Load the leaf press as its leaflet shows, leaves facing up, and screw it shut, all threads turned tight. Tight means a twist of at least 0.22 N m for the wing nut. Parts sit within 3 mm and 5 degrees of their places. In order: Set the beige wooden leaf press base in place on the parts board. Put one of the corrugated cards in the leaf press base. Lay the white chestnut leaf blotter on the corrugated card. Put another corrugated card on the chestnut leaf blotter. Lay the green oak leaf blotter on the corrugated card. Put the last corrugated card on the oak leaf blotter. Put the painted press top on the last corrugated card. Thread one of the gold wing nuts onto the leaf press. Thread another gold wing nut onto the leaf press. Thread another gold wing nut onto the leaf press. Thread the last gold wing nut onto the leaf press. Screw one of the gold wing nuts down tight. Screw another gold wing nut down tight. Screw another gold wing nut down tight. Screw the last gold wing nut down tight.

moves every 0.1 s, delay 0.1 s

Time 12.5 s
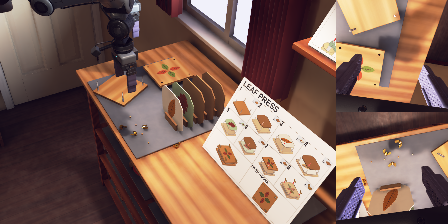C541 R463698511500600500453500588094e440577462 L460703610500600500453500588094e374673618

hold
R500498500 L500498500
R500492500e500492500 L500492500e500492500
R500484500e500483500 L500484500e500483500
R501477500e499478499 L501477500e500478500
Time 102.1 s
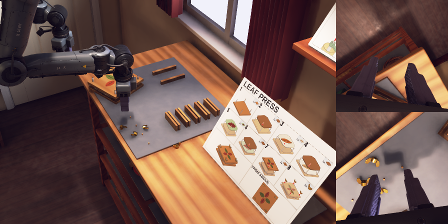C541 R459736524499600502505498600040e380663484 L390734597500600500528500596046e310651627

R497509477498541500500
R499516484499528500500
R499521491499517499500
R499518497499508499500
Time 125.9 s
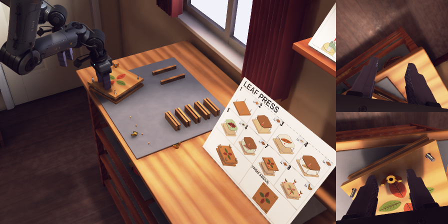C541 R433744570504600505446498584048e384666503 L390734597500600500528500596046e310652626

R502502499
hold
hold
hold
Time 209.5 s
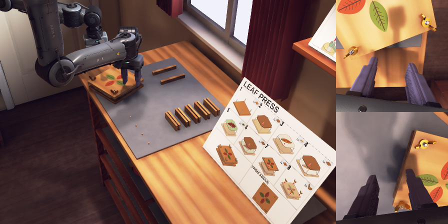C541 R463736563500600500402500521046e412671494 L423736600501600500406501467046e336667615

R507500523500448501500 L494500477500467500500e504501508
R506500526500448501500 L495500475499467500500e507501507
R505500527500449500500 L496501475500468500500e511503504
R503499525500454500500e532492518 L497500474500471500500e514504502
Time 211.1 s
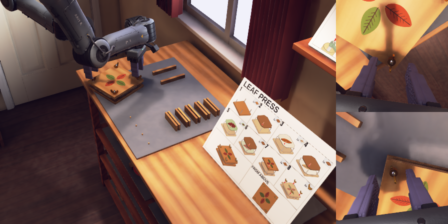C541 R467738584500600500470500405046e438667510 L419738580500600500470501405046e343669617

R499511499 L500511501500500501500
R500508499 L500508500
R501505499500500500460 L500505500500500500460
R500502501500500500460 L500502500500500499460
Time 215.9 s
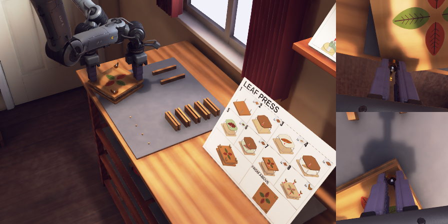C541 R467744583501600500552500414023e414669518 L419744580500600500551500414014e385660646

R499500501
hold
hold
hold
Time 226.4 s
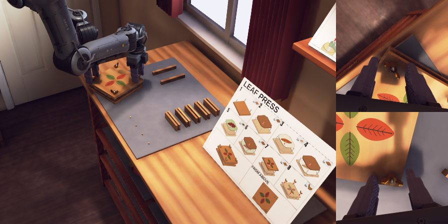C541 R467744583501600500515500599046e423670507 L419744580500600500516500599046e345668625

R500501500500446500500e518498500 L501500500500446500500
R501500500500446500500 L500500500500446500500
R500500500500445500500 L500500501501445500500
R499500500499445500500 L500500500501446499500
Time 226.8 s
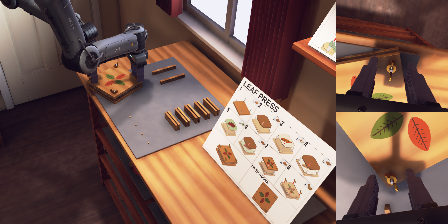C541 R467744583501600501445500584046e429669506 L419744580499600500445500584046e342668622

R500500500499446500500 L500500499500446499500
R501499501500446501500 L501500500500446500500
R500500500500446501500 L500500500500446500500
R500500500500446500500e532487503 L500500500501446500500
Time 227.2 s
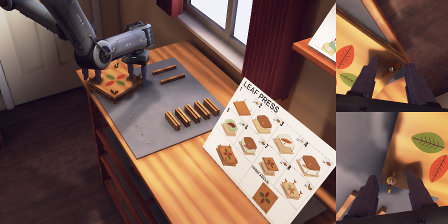C541 R467744583501600501400501504046e442666507 L419744580500600499400500505046e340668617

R500500500499446500500 L500500500501446500500
R501500500499446500500 L501500500501445500500e503501488
R500500500500446500500 L500500500500445500500
R500500500500446500500 L500500500500446500500
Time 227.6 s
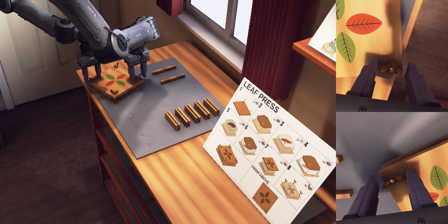C541 R467744583501600501430501429046e456659509 L419744580500600499430500429046e341668610

R500500499499446500500 L500500499500446500500e504501478
R500500500500446500500 L500500500501446501500
R500500501500445501500 L500500501501446501500
R501499500500447500500 L501500500501448500500e502493462
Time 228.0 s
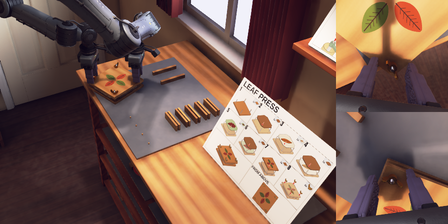C541 R467744583501600501495501400046e463655510 L419744580500600500495500400046e342668601

R500499500500457500500 L500501500501458500500
R499500500500470500460 L499501500500470500460
R500500501500484500460 L499501500500484500460e501498488
R500500501500495500460 L500500500501495500460
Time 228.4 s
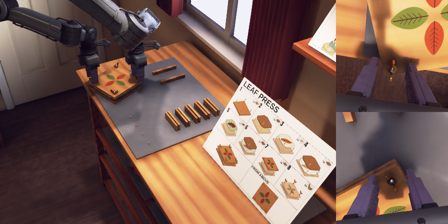C541 R467744583501600500550500414046e469649512 L419744580500600499551499414046e342665586

R500500501500500500460 L501500501501500500460
R500500500500500500472
hold
R499500500500502500500 L500500500500502500500
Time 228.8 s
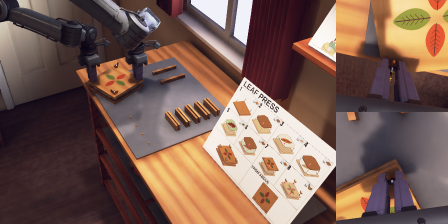C541 R467744583501600500552500415013e469649512 L419744580500600500552500414014e343665586

R499500500500512500500 L500500500500512500500
R499501500500524500500 L500501500500524500500
R499501500500538500500 L500501500500538500500e498506531
R499501500501550501500 L500501500500550500500
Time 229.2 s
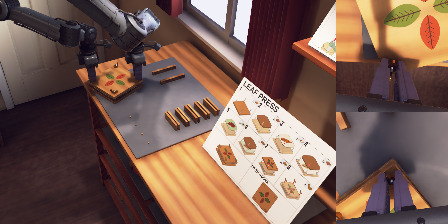C541 R467744583501600500529500404013e468650512 L419744580500600500529500404014e342666590

R499501501501555501500 L500501500500555500500
R499501501501555500500 L500501500500555500500
R499501501501555500500 L500501500500555500500e497501530
R499501501501556501500 L500501500500556500500
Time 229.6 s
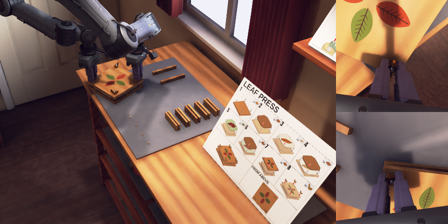C541 R467744583501600500450501413013e460656510 L419744580500600500450500414014e342669605

R499501501501556501500e472516497 L500501500500556500500
R499501501501556500500 L500501500500555500500
R499501502501556500500 L500501500500555500500
R500501502501555500500 L500501500500556500500
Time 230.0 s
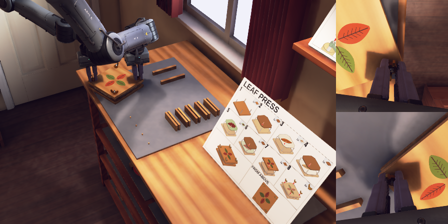C541 R467744583501600500402501480013e449663508 L419744580499600500402499480014e341668615

R500501502501555500500 L500501500500556499500
R500501502502556500500 L499501500500555500500
R500501501502556500500 L499501500500555500500
R500501501501556500500 L499501500500556500500
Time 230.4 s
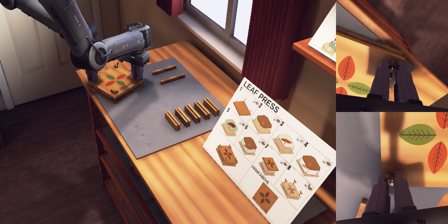C541 R467744583501600500419501559013e436667507 L419744580500600500419500559014e341668620

R500501501501556500500 L499502500500556500500
R501502501501555500500 L499502500500555500500
R501502501501555500500 L499502500500555500500
R501502501501556500500 L499502500500555500500e514502509
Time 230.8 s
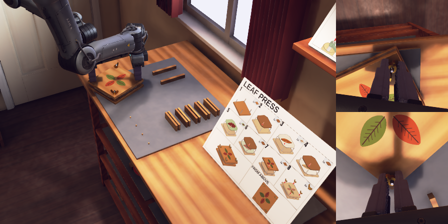C541 R467744583501600500489500599013e426670507 L419744580500600500490500600014e343668624

R501502500501556500500 L499502500500555500500
R501502500501556500500 L499502500500555500500
R501502500501556500500 L499502500500555500500
R501502500501555500500 L499502500501555500500
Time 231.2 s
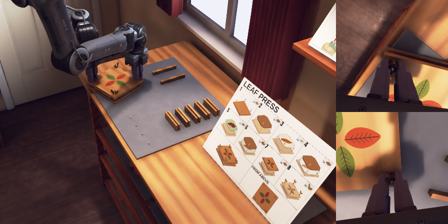C541 R467744583500600500567500574013e420671508 L419744580500600499567500574014e349669628

R500502499501556500500 L499502500501556500500e529498516
R500502499500556500500e494499507 L499502500500556500500
R500502499500555500500 L499502500500555500500
R500502499500556500500 L499502500500555500500
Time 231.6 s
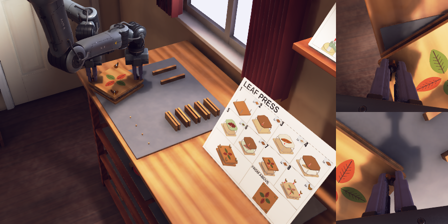C541 R467744583501600500600499500013e417670510 L419744580500600500600500499014e361668634

R500502499500556500500 L499502500500555500500
R499502499501554501500 L499502501500553500500
R499502499501544501500e494497512 L499502501500544500500
R499502499500531500500 L499502501500531500500
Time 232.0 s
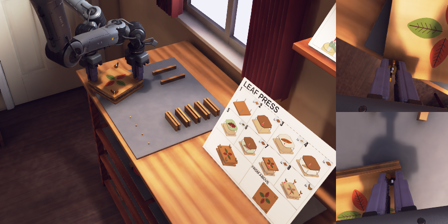C541 R468744583501600501564500423013e413669518 L419744580500600499564500423014e378663644

R499502499500517500500e500500501 L499502501501517500500
hold
L499502501500501500500
hold
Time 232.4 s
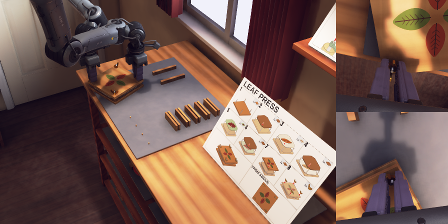C541 R468744583501600501552500415013e413669518 L419744580500600500551500414014e380662645

hold
R499502500500500501533 L499502501500499500532
hold
R499502500500500500500
hold
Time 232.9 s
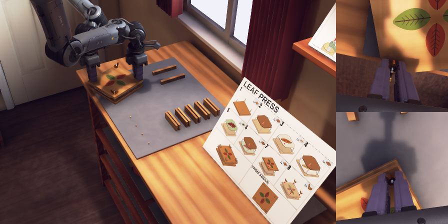C541 R468744583500600501552500415013e413669518 L419744580500600499552499414014e380662645

R499500500
hold
L501499499500500500500
hold
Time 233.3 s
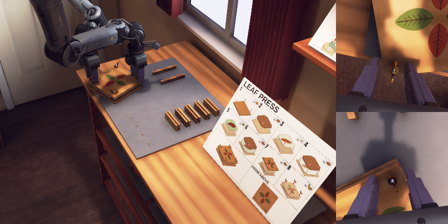C541 R467745583501600501552500415046e413669518 L419745580500600500552500414046e380662645

R500500501500498500500 L500500499500498500500
R500500501500488500500 L500500499500488500500
R500500500500476500500e502500497 L500499499500476500500
R501499499500462500500 L500499499500462500500
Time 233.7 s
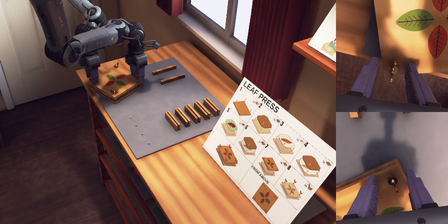C541 R467745583500600501559500419046e413669517 L419744580500600500558500419046e379662644

R500499500500451500500 L500500500500451500500
R500500499500446500500 L500500500500446500500
R500500500500446500500 L500500500500446500500
R500500500500446500500 L500500500501445500500
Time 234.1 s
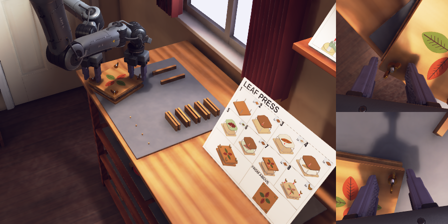C541 R467744583500600500597500475046e416670513 L419744580500600499597500474046e368666638

R500500500500446500500 L500500500501445500500
R500500500500446500500 L500500500500446500500
R500500500500446500500 L500500501500446500500
R500500500500446500500 L500500500500446500500
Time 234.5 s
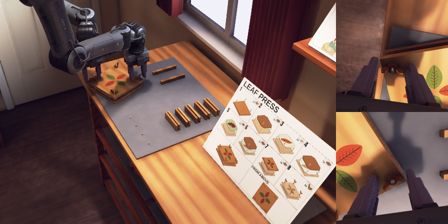C541 R467744583501600500584500555046e419670509 L419744580499600500584501555046e354669630

R500501499500445500500e512500495 L500500499501446499500
R501501500500445501500 L500500500501446499500
R501500500500446501500 L501500500500446500500
R499500501500446500500 L500499500500446500500
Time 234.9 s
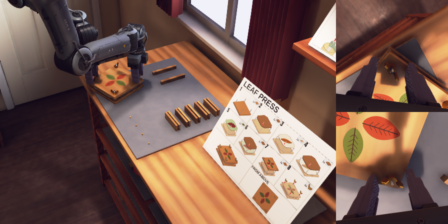C541 R467744583501600500515500599046e424670506 L419744580500600500515500599046e346668626

R500500500500446500500 L500500499501446500500
R500500500500446500500e522495503 L500500501501446499500
R501499500500446500500 L500500500500446499500
R501500500499446500500 L501500500500446500500
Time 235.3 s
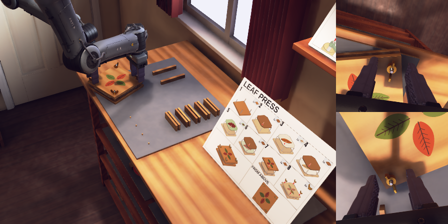C541 R467744583501600501436500577046e432669506 L419744580500600500437500578046e342668622

R500500501499446500500 L500500499500446500500
R500500500499446501500 L500500500501446500500
R500500500500446501500 L500500501501446500500
R500500500500446500500 L501500501500446500500e501501490
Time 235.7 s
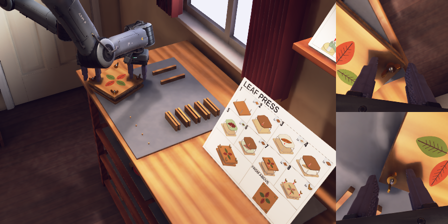C541 R467744583501600500400501494046e447664508 L419744580500600500400500495046e340668616

R500500499499446500500 L500500500500445500500
R500500500499446500500 L500500500501445500500
R501500500500446500500 L500500499501446500500
R500500500500445501500 L500500500501446500500
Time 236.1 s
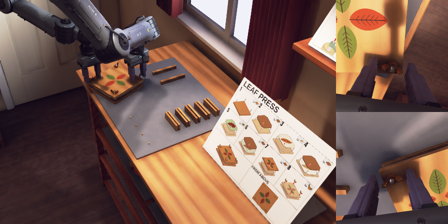C541 R467744583501600500430501429046e455659509 L419744580500600500430500429046e341669611

R499500500500445501500 L500501500500446500500
R500500501500446500500 L501500500500446500500e503496466
R500500499500448500500 L500500499501448501500
R500499500500457500500 L500500501501457500500e505492460
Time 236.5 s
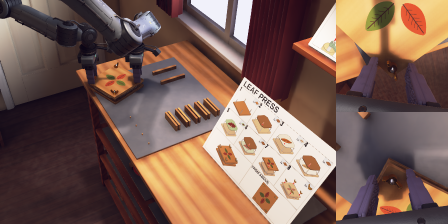C541 R467744583500600500506500400046e465653511 L419744580500600499506499400046e341668597

R501499500500469500460 L500501500500470500460
R499500500500484500460 L499501500500484500460
R500500501500495500460 L500500501501495500460
hold
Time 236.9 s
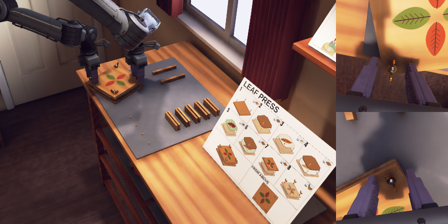C541 R467744583500600500552500414046e469649512 L419744580500600499552499414046e342665584

L500500500500501500468
hold
hold
R500500501500500500462
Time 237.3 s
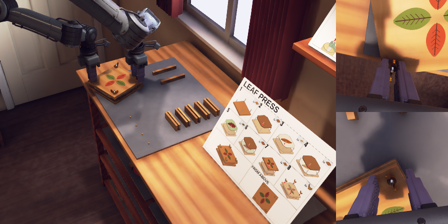C541 R467744583500600500552500415038e469649512 L419744580500600500552500415014e343665584

hold
hold
R500500500500502500500 L500500501500502500500
R500500500500512500500 L500500501500512500500
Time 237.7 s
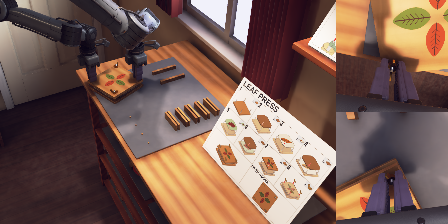C541 R467744583500600500552500415013e469649513 L419744580500600500552500414014e343665584

R500501501500524500500 L500501501500524500500
R500501501500538500500 L500501500500538500500
R500501501500550500500 L500501500500550500500e498508538
R500501501500555500500 L500501500500555500500
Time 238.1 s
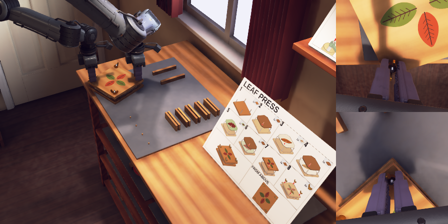C541 R467744583500600500520500402013e466651512 L419744580500600500520500402014e342667591

R500501501501555500500 L500501500500556500500
R500501501501555500500 L500501500500556500500
R500501501501556500500 L500501500500555500500
R500501501501556500500 L500501500500555500500
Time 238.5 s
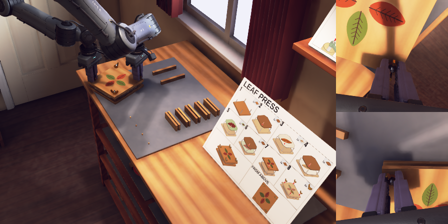C541 R467744583500600500441500419013e458658509 L419744580500600500441500420014e341669606

R500501501501555500500 L500501500500556500500
R500501501501555500500 L500501500500556499500
R500501501501556500500 L499501500500556499500
R500501501501556500500 L499501500500556500500
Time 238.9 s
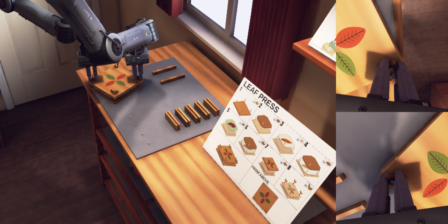C541 R467744583501600500400501500013e444665508 L419744580500600500400500500014e340668616

R500501501501556500500 L499501500500556500500
R500501500501555500500 L499501500500556500500
R500501500501555500500 L499501500500556500500
R500501500501556500500 L499501500500555500500e509500513
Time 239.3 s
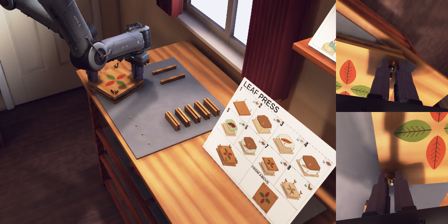C541 R467744583501600500426501567013e434668507 L419744580500600500426500568014e341668620

R500501500501556500500 L499501500501555500500
R500501500501555500500 L498501500501555500500
R500501500501555500500 L498501500500556500500
R500501500501556500500 L498501500500556500500
